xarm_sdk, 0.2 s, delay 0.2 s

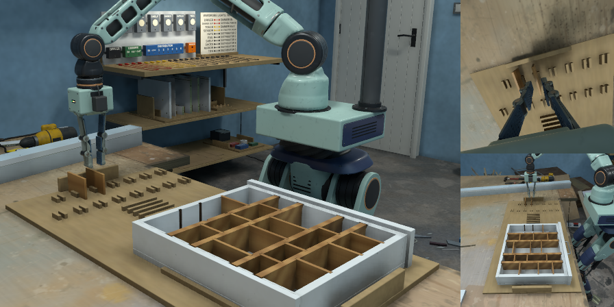R 468 -329 882, 0 0 -100, -100 2 0, 24. Base. Camera 1201 867 1268, -69 -67 -26, -70 72 1
arm.set_servo_cartesian([467.8, -329.1, 881.9, 179.9, 0.0, -90.9])
arm.set_gripper_position(148)
base.move(0.0, 0.0, 0.0)

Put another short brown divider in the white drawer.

arm.set_servo_cartesian([468.5, -329.8, 877.9, 180.1, -0.4, -90.9])
base.move(-0.1, 0.0, 0.0)
